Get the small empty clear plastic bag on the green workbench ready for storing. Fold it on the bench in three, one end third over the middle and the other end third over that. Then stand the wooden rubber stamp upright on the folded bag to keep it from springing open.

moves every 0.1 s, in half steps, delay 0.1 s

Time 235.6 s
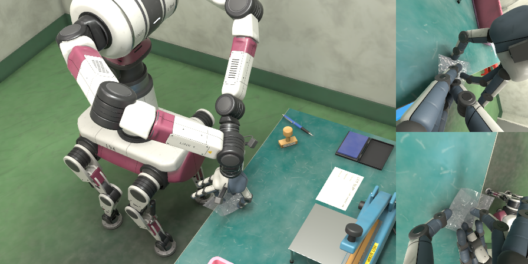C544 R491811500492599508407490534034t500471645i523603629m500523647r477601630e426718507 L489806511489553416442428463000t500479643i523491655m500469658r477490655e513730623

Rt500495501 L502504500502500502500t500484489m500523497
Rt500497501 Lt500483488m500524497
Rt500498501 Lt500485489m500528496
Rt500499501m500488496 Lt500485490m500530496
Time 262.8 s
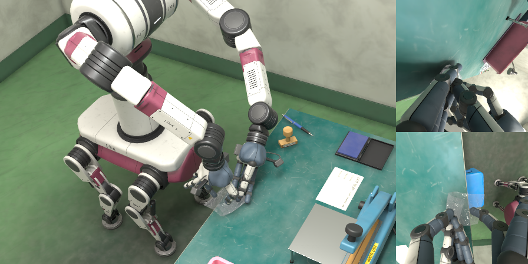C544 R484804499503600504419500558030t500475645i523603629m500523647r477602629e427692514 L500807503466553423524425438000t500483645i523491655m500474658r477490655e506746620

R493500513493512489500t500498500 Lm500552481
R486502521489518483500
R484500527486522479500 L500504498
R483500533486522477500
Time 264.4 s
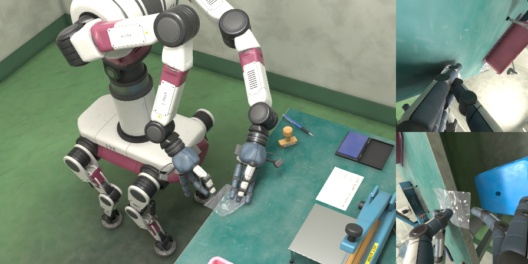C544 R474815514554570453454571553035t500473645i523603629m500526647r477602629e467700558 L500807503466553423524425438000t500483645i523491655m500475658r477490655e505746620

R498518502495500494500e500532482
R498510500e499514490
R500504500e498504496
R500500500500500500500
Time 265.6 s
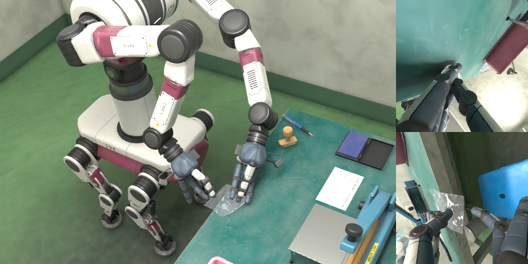C544 R474819514557564449458576549035t500473645i523603629m500526647r477602629e468707554 L500807503466553423524425438000t500483645i523491655m500475658r477490655e505746620

R509500483
R512498479t500504500m500495500
R510494481504500502500t500504499i500499500m500493498r500500501
R505490486507500507500t500512497i500497503m500482494r500498502
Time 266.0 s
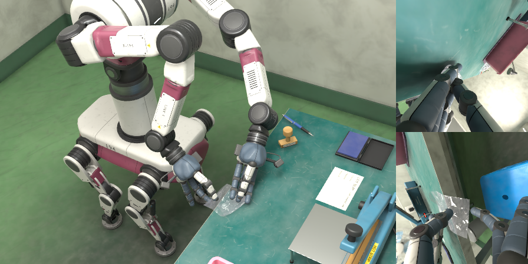C544 R476818510557564449458576549032t500474645i523603629m500524647r477602629e467707553 L500807503466553423524425438000t500483645i523491655m500475658r477490655e505746620

R503486494511500511500t500504500i500500499m500495500r500500501
R498486502515500513500t500503501m500499502
R496488504515500511500m500505502
R496490506513500511500t500509497i500501499m500487495r500497502
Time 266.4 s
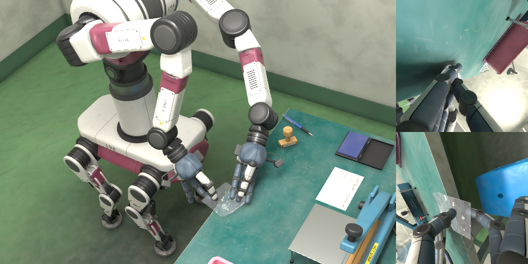C544 R476816510552573455453568556019t500480644i523599632m500516646r477602629e465699552 L500807503466553423524425438000t500483645i523491655m500475658r477490655e505746620

R498492504509500509500t500502500i500504497m500500501r500501500
R498494502507500507500t500505498i500503497m500493498r500499501
Rt500498502i500504496m500506503r500502498
R500500500i500502498r500501499
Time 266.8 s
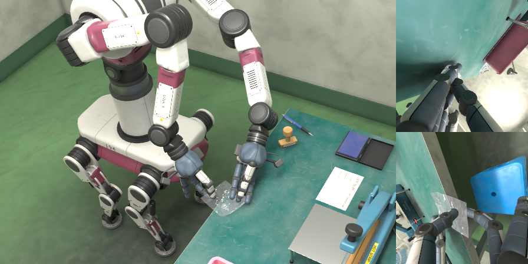C544 R475814511547578460449561560009t500484643i523601631m500511645r477601630e462693551 L500807503466553423524425438000t500483645i523491655m500475658r477490655e505746620

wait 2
Rm500501500
Rt500505500m500495500
Rt500506500m500494500
Rt500506500m500494500
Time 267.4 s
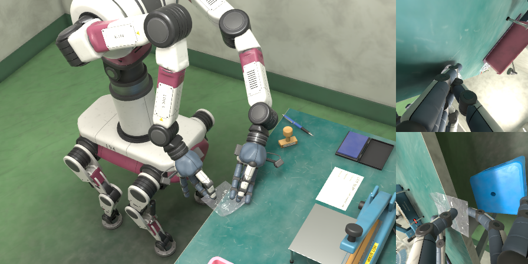C544 R475814511547579460449561560015t500483645i523602629m500515647r477602629e462692551 L500807503466553423524425438000t500483645i523491655m500475658r477490655e505746620

Rt500506500m500494500
Rt500506500m500494500
Rt500506500m500494500
Rt500506500m500494500
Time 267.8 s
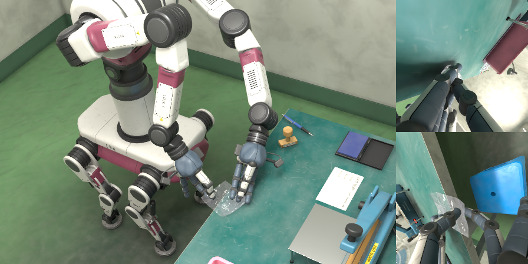C544 R475814511547579460449561560000t500490645i523602629m500508647r477602629e462692551 L500807503466553423524425438000t500483645i523491655m500475658r477490655e505746620

Rt500507499m500493499
Rt500504498m500494497
Rt500509496i500498502m500487494r500498502
Rt500512495i500494505m500482492r500495504
Rt500512495i500494505m500482492r500494505
Ri500494505r500494505
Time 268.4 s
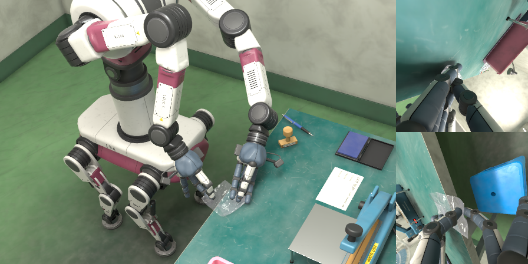C544 R475814511547579460449561560000t500491646i523601631m500508649r477600631e462692551 L500807503466553423524425438000t500483645i523491655m500475658r477490655e505746620

Ri500494505r500494505
Ri500493505r500493505
Ri500493505r500493504
Ri500494504r500493504
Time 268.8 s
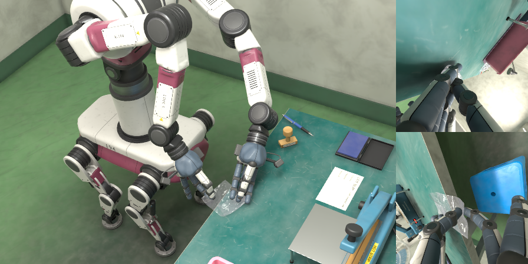C544 R475814511547579460449561560000t500491646i523593637m500508649r477593637e462692551 L500807503466553423524425438000t500483645i523491655m500475658r477490655e505746620

Ri500494503r500493504
R502498498502500502500i500496502r500493504e491490489
R502496498506500504500i500496502r500493504e485482485
R502492496511500509500i500495502r500493503e479474484
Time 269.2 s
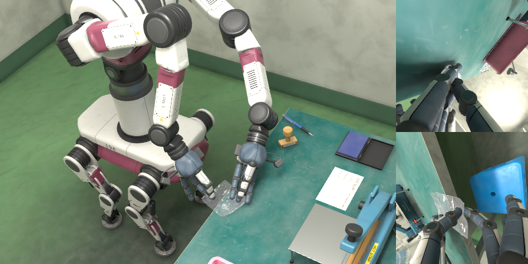C544 R475814511547579460448561560000t500492646i523585642m500508649r477584642e461692550 L500807503466553423524425438000t500483645i523491655m500475658r477490655e505746620

R504490496515500511500
R506486495517500513500i500496502
R504486494517500513500i500497502
R504486494517500515500
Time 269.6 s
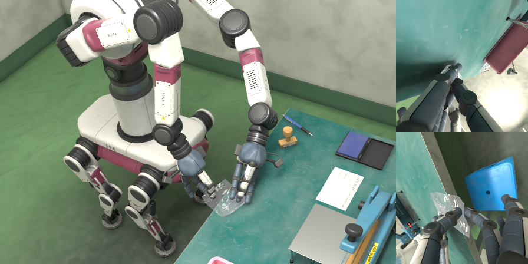C544 R476812510540586468444551566000t500492646i523580644m500508649r477577645e456685546 L500807503466553423524425438000t500483645i523491655m500475658r477490655e505746620

R507488493519500516500
R507488491519500516500i500499500
R507488491519500516500
R507488493519500516500
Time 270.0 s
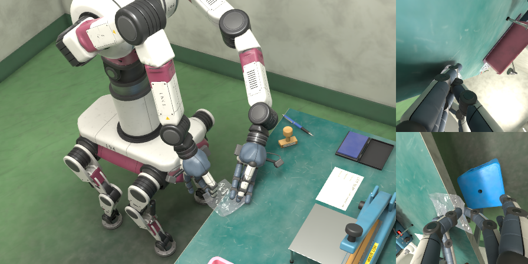C544 R477810509530593480439535571000t500492646i523578645m500508649r477577645e446679538 L500807503466553423524425438000t500483645i523491655m500475658r477490655e505746620

R509488491517500513500
R509490489517500513500
R509492489517500513500
R507494491515500513500
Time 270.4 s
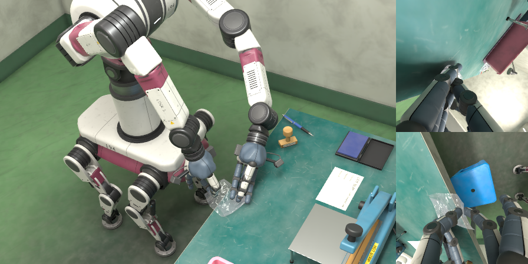C544 R478807507520598492437519575000t500492646i523578645m500508649r477577645e435679526 L500807503466553423524425438000t500483645i523491655m500475658r477490655e505746620

R507494491513500511500
R507494493511500509500
R504496494509500507500
hold
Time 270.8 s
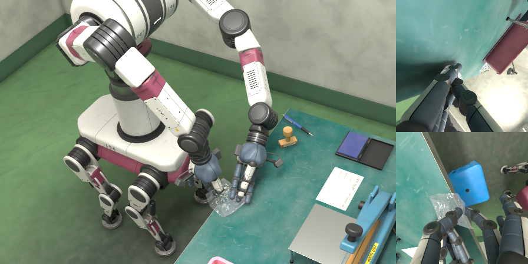C544 R479806506512599502435506576000t500492646i523578645m500508649r477577645e430683520 L500807503466553423524425438000t500483645i523491655m500475658r477490655e505746620

hold
hold
hold
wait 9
R502500498502500502500
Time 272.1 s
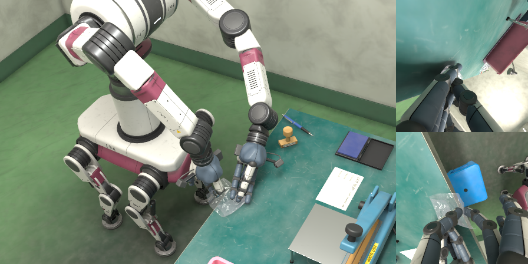C544 R480806506510599504435503576000t500492646i523578645m500508649r477577645e429684519 L500807503466553423524425438000t500483645i523491655m500475658r477490655e505746620

R502498496504500504500
R504498494507500507500
R507498491509500507500
R507496491511500509500
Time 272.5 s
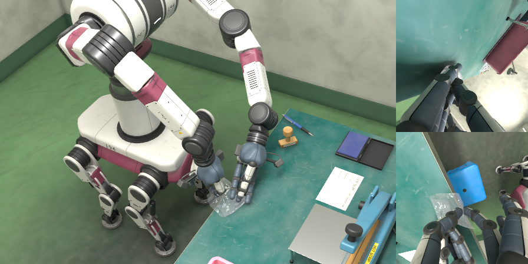C544 R480805505507599507435499576000t500492646i523578645m500508649r477577645e429685518 L500807503466553423524425438000t500483645i523491655m500475658r477490655e505746620

R507494491511500509500
R509496491511500509500
R509496489509500509500
R509496489509500509500
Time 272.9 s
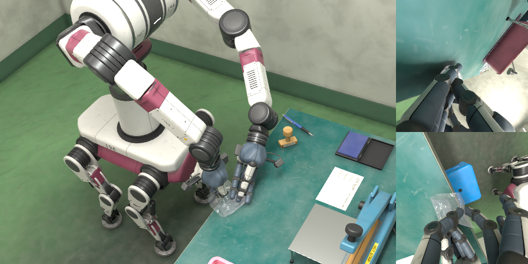C544 R481804504501599515436489576000t500495645i523578645m500510650r477577645e429690515 L500807503466553423524425438000t500483645i523491655m500475658r477490655e505746620

R509496487509500507500
R511496485507500507500
R511496485507500507500
R513496485507502507500m500475489
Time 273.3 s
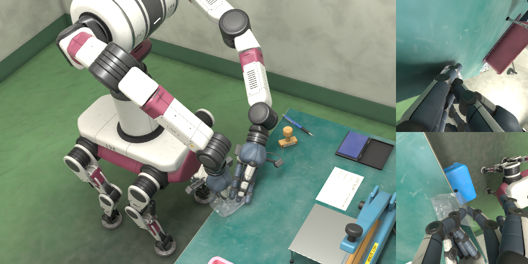C544 R482804503494597523437479574000t500500643i523578645m500514651r477577645e431696514 L500807503466553423524425438000t500483645i523491655m500475658r477490655e505746620

R511496485508502505500
R511496485504500504500
R509496487502500502500
hold
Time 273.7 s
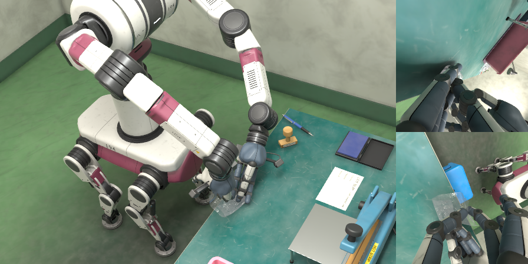C544 R483804501489595529438471573000t500502642i523578645m500516652r477577645e434701514 L500807503466553423524425438000t500483645i523491655m500475658r477490655e505746620

R507498491
hold
hold
R503498494
R500498498496500498500
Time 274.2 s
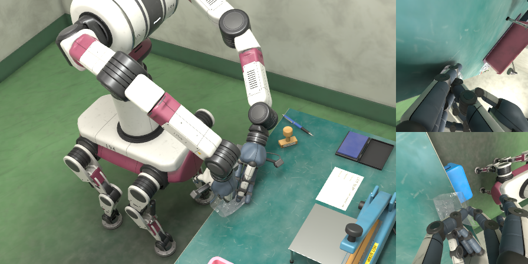C544 R484804501489595529438470573000t500502642i523578645m500515652r477577645e434702514 L500807503466553423524425438000t500483645i523491655m500475658r477490655e505746620

R498498500494500496500
R496500504494500496500
R494500505496500498500
R494502505496500498500
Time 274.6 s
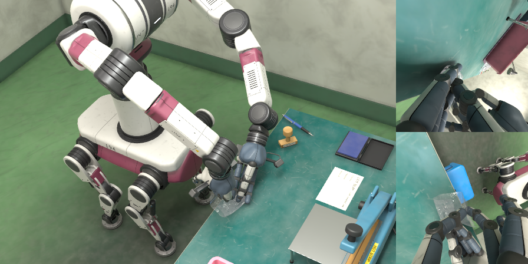C544 R483804501491596526438474574000t500500643i523578645m500513651r477577645e433699514 L500807503466553423524425438000t500484645i523491655m500475658r477490655e505746620

R496502504
hold
hold
hold
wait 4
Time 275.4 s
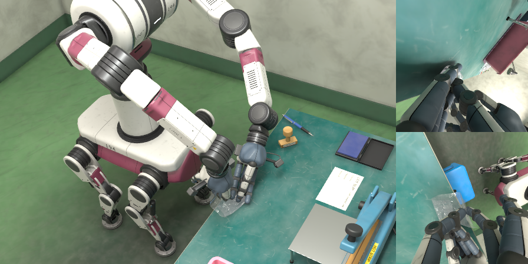C544 R482804502492597525438476574000t500499643i523578645m500512651r477577645e432697514 L500807503466553423524425438000t500484645i523491655m500475657r477490655e505746620

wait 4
Lm499551481
Lm499551481
Lm499551481
Lm499551481
Lm499551481
Rt500503499m500479491 Lm499551481
Rt500502500i500501499m500481492r500502500 Lm499551481
Rt500501500i500504498m500482492r500504498 Lm499551481
Ri500506497m500483493r500506497 Lm499551481
Rt500501500i500508496m500484493r500507496 Lm499551481
Ri500507496r500508496 Lm499551481
Ri500507496r500507496 Lm499551481
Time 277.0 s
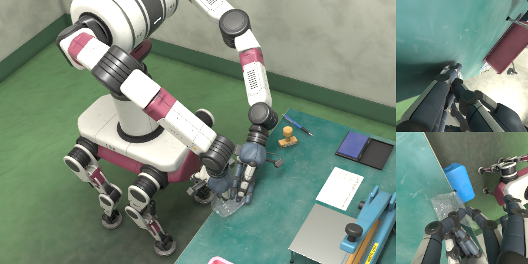C544 R482804502492597525438476574000t500498643i523584642m500512651r477584642e432697514 L500807503466553423524425438000t500484645i523491655m500475658r477490655e505746620

Rt500500501i500506497m500485494r500506497 Lm499551481
Ri500505497r500504497 Lm499551481
Ri500503498r500503498 Lm499551481
Ri500502498r500502498 Lm499551481
Ri500502499r500502499 Lm499551481
Ri500502499r500502499 Lm499551481
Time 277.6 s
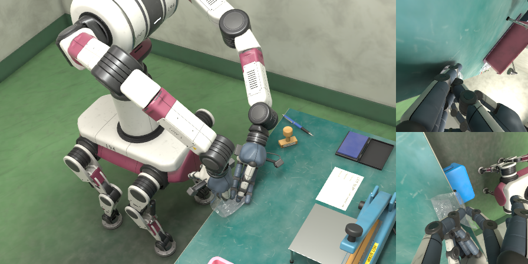C544 R482804502492597525438476574000t500498644i523593637m500512651r477592637e432697514 L500807503466553423524425438000t500484645i523491655m500475658r477490655e505746620

Lm499551481
Lm499551481
Lm499551481
Lm499551481
Lm499551481
Lm499551481
Lm499551481
Lm499551481
Lm499551481
Lm499551481
R502500498502500500500 Lm499551481
R502500496504500502500 Lm499551481
R502500496504500504500 Lm499551481
R504500496504500502500 Lm499551481
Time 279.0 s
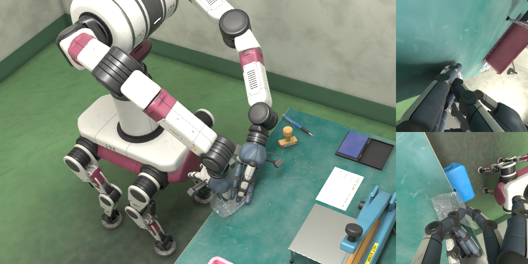C544 R483804502492596526438474574000t500498644i523594636m500512651r477594636e432698514 L500807503466553423524425438000t500484645i523491655m500475658r477490655e505746620

R504500496504500502500 Lm499551481
R503502494504500502500r500501499 Lm499551481
R504502494504500504500 Lm499551481
R504500494 Lm499551481
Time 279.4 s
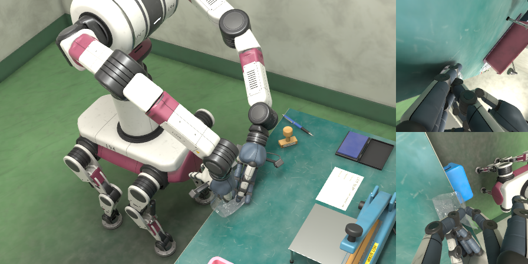C544 R483804501489595529438471573000t500498644i523594636m500512651r477594636e433700514 L500807503466553423524425438000t500484645i523491655m500475658r477490655e505746620

R504500496504500502500 Lm499551481
R504500496504500502500 Lm499551481
Lm499551481
Lm499551481
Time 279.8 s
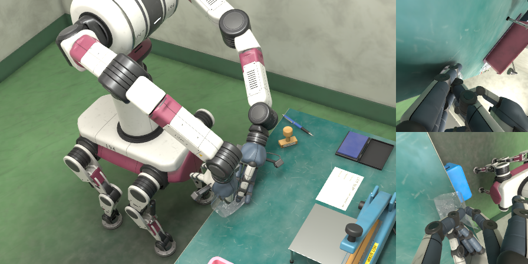C544 R484804500487594531439468572000t500498644i523594636m500512651r477595635e435703514 L500807503466553423524425438000t500484645i523491655m500475658r477490655e505746620

Lm499551481
Lm499551481
Lm499551481
Lm499551481
Lm499551481
Lm499551481
Lm499551481
Lm499551481
Lm499551481
Lm499551481
Lm499551481
Lm499551481
Lm499551481
Lm499551481
Lm499551481
Lm499551481
Lm499551481
Lm499551481
Lm499551481
R502502496 Lm499551481
R503502494 Lm499551481
R504502494 Lm499551481
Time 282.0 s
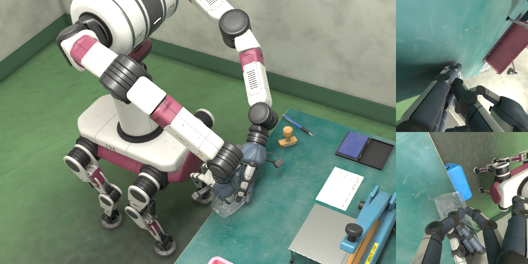C544 R484804500487594531439468572000t500498644i523594636m500512651r477595635e435704514 L500807503466553423524425438000t500484645i523491655m500475658r477490655e505746620

Lm499551481
R504500496 Lm499551481
R504500494 Lm499551481
Lm499551481
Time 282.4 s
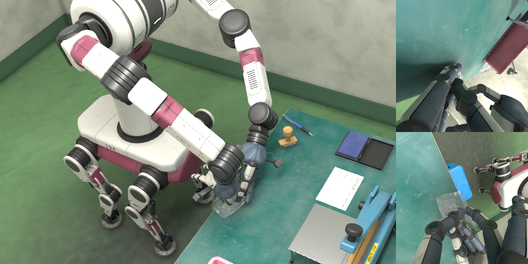C544 R485804499487594531439468572000t500497645i523594636m500512651r477595635e436705514 L500807503466553423524425438000t500484645i523491655m500475658r477490655e505746620

R502502496 Lm499551481
R504502494 Lm499551481
R504502494 Lm499551481
Lm499551481
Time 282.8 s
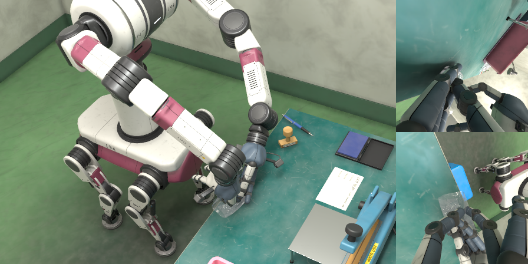C544 R486804498487594531439468572000t500496645i523594636m500512651r477595635e436706514 L500807503466553423524425438000t500484645i523491655m500475658r477490655e505746620

R502500496 Lm499551481
Lm499551481
Lm499551481
Lm499551481
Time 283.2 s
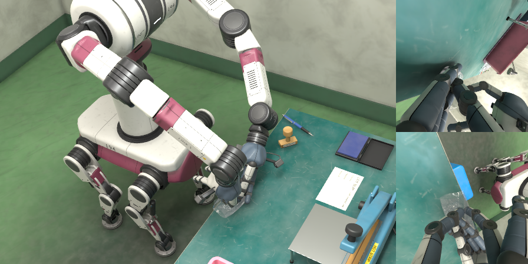C544 R486804498487594531439468572000t500495646i523594636m500511651r477595635e437707514 L500807503466553423524425438000t500484645i523491655m500475657r477490655e505746620

Lm499551481
Lm499551481
Lm499551481
Lm499551481
Lm499551481
Lm499551481
Lm499551481
Lm499551481
Rt500504498 Lm499551481
Lm499551481
Lm499551481
Lm499551481
Lm499551481
Lm499551481
Lm499551481
Lm499551481
Lm499551481
Lm499551481
Lm499551481
Lm499551481
Lm499551481
Lm499551481
Lm499551481
Lm499551481
Lm499551481
Lm499551481
Lm499551481
R502502498 Lm499551481
R504504496 Lm499551481
R504504496 Lm499551481
R504502496 Lm499551481
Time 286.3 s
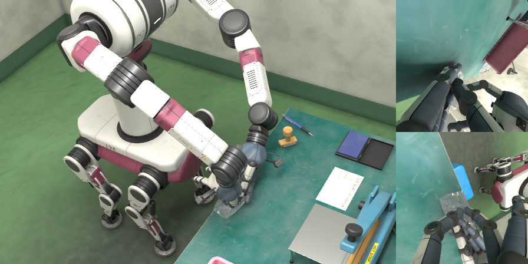C544 R487805497487594531439468572000t500494646i523594636m500510650r477595635e437707515 L500807503466553423524425438000t500484645i523491655m500476657r477490655e505746620

R502502496 Lm499551481
R502504496 Lm499551481
R503504494 Lm499551481
R504504494 Lm499551481
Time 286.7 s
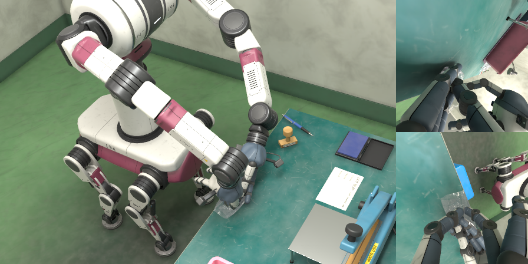C544 R487805497487594531439468572000t500494646i523594636m500510650r477595635e437708515 L500807503466553423524425438000t500484645i523491655m500475658r477491655e505746620

Lm499551481
Lm499551481
Lm499551481
Lm499551481r500501501
Lm499551481
R502502496 Lm499551481r500501500
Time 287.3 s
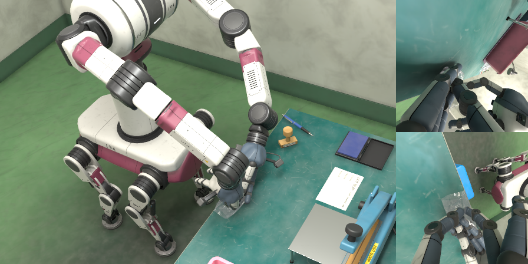C544 R487805496487594531439467572000t500495645i523594636m500511650r477595635e438709515 L500807503466553423524425438000t500484645i523491655m500476657r477490655e505746620

R504504496 Lm499551481
R504506494 Lm499551481
R504508494 Lm499551481
R504508494 Lm499551481
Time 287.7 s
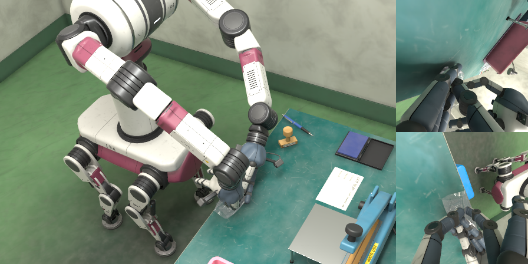C544 R488805496487594532439467572000t500496645i523594636m500512651r477595635e438710515 L500807503466553423524425438000t500484645i523491655m500475658r477491655e505746620

R506510495 Lm499551481
R507510493 Lm499551481
R507512493 Lm499551481
Lm499551481r500499500
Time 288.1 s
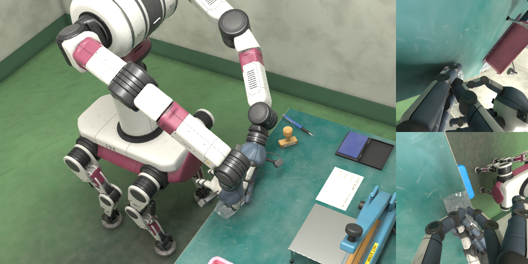C544 R488806495487594532439467572000t500498644i523594636m500514651r477595635e439712515 L499807503466553423524425438000t500484645i523491655m500475658r477491655e505746620

R504510496498500500500i500500499 Lm499551481
Lm499551481
Lm499551481
Lm499551481
